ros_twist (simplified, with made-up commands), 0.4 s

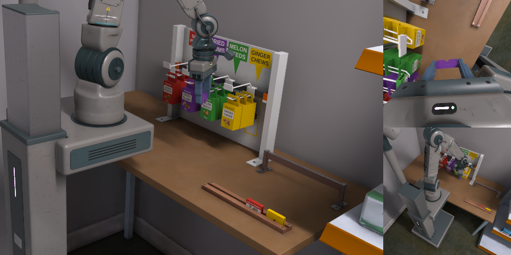R 349 -138 233, 6 -4 -100, -92 -39 -4, 54. Base. Camera -724 -1176 707, 66 66 -36, 73 -68 8

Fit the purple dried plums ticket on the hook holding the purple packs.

twist: {linear: {x: 0.053, y: 0.158, z: 0.095}, angular: {x: -0.06, y: -0.03, z: 1.25}}
gripper: {position: 0.052}
cmd_vel: {linear: {x: 0.000, y: 0.000}, angular: {z: 0.000}}
